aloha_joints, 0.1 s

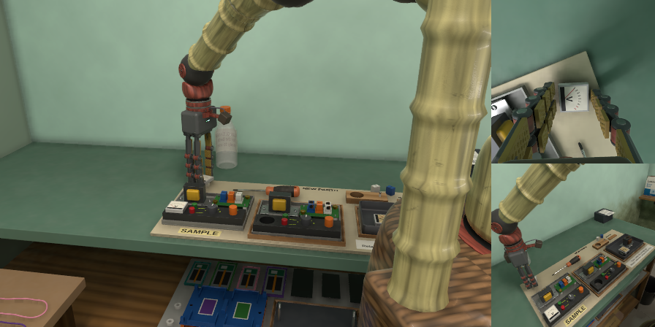R joints -21 65 17 43 0 55 -28, 776 289 926, -1 0 -100, 75 -66 0, 49. Torso joints 395. Base. Camera -277 392 1375, 91 -19 -37, -21 -98 -1
[-0.370, 1.133, 0.300, 0.743, -0.002, 0.965, -0.482, 0.37, 0.395, 0.000, 0.000, 0.000]

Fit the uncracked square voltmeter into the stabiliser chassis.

[-0.371, 1.132, 0.301, 0.744, -0.006, 0.963, -0.477, 0.08, 0.395, 0.000, 0.000, 0.000]
